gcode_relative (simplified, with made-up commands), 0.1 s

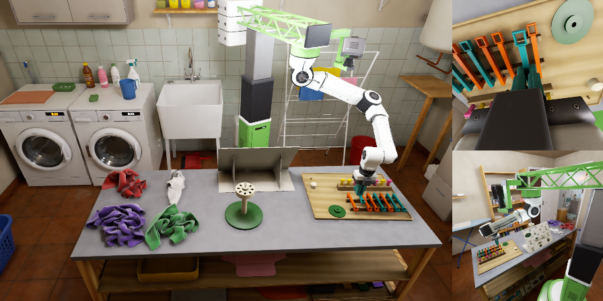R 802 73 98, 0 0 -100, -49 -87 0, 9. Base. Camera 1477 -1005 1074, -74 37 -56, 44 90 0

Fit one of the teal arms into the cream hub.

G91 G1 X-8.6 Y-19.1 Z8.1 A0.0 B-0.1 C-8.1 S0.2
